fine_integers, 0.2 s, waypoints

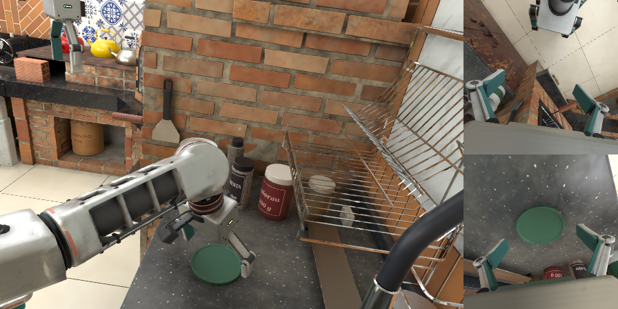R 530 -610 39, 33 8 -94, -24 97 0, 143. L 413 -72 317, 0 0 -100, 0 100 0, 144. Camera 162 -988 534, 63 64 -44, 75 -65 13
53035,-61030,3899,-3420,27735,586,14323,41253,-7211,31686,-42,31410,-23,14400

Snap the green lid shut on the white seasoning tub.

53789,-60807,1699,-3426,27721,580,13488,41277,-7245,31667,-33,31414,-16,14400
